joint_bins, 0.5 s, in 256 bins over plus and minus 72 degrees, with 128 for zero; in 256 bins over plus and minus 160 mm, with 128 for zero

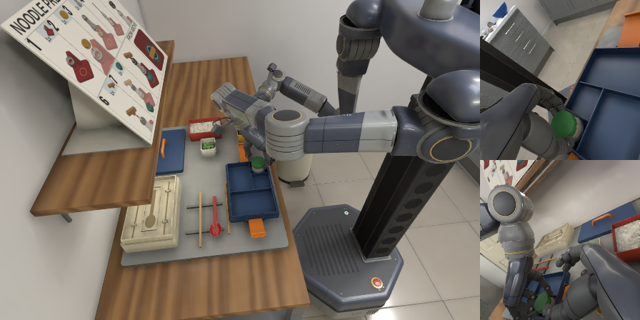R joints 91 1 -57 108 78 -90 9, 410 -160 929, 1 97 -26, 100 -1 0, 64, tips 15 7 125, 24 86 125, 7 86 125, -10 40 66, -21 39 60. L joints -15 86 -103 47 113 -110 -152, 410 -43 863, -1 0 -100, 82 -57 0, 39, tips 16 -20 124, 24 -74 125, 6 -74 125, -10 -43 56, -22 -42 51. Torso joints 536. Base. Camera 502 597 1534, -3 -70 -72, -99 10 -5

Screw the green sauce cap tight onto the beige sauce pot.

128 132 129 128 131 128 130 170 128 128 128 128 128 128 128 128 128 128 128 128 128 128 128 128 131 129 130 130 125 129 64 128 128 128 128 128 128 128 128 128 128 128 128 128 128 128 129 128 128 128
